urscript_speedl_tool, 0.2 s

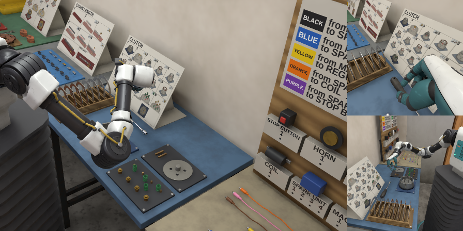R -145 788 1308, -49 85 21, 25 -9 96, 4, tips 15 32 124, 16 59 125, 6 44 74, -10 40 66, -21 39 59. Base. Camera 1852, 4 57 82, 100 -7 0

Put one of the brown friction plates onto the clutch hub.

speedl(in_tool([0.014, 0.067, -0.030, -0.23, 0.23, 0.77]), a=5)
rq_move(255)
set_thumb([0.005, 0.034, -0.012])
set_index([0.008, -0.041, -0.014])
set_middle([0.000, 0.000, -0.005])
set_ring([0.000, 0.001, -0.013])
set_little([0.000, 0.000, 0.000])
set_base([0.000, 0.000, 0.00])
